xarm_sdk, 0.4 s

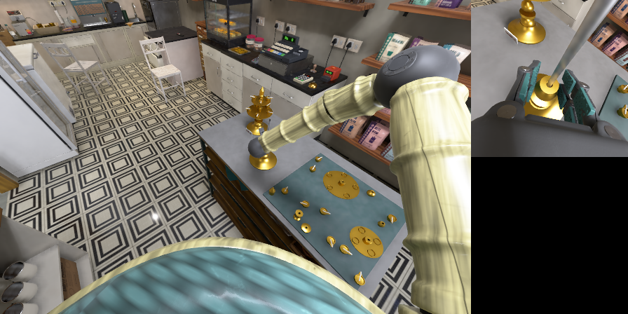R 827 147 981, 79 0 -61, 1 -100 1, 43. Base. Camera 123 30 1647, 62 26 -74, 39 -92 0
arm.set_servo_cartesian([827.2, 147.3, 981.1, 179.5, -52.1, 1.0])
arm.set_gripper_position(327)
base.move(0.0, 0.0, 0.0)

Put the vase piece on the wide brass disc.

arm.set_servo_cartesian([826.8, 147.0, 978.3, 179.6, -52.1, 0.9])
arm.set_gripper_position(253)
base.move(-0.1, 0.0, 0.0)
